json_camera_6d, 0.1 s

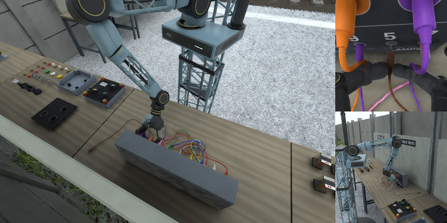R -104 181 871, -22 94 25, -86 -31 41, 5, tips 0 -17 159, 30 94 177, 0 12 161, -30 93 177. Camera 855, -3 -62 -78
{"arm": {"position": [-0.104, 0.181, 0.871], "rotation": [-0.461, 0.129, -0.878, -0.860, -0.309, 0.407], "gripper": 0.005, "thumb": [0.000, -0.017, 0.159], "index": [0.030, 0.094, 0.177], "middle": [0.000, 0.012, 0.161], "ring": [-0.030, 0.093, 0.177]}}

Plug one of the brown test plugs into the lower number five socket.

{"arm": {"position": [-0.106, 0.184, 0.869], "rotation": [-0.462, 0.129, -0.878, -0.860, -0.309, 0.407], "gripper": 0.000, "thumb": [0.000, -0.007, 0.153], "index": [0.030, 0.094, 0.177], "middle": [0.000, -0.002, 0.153], "ring": [-0.030, 0.094, 0.176]}}
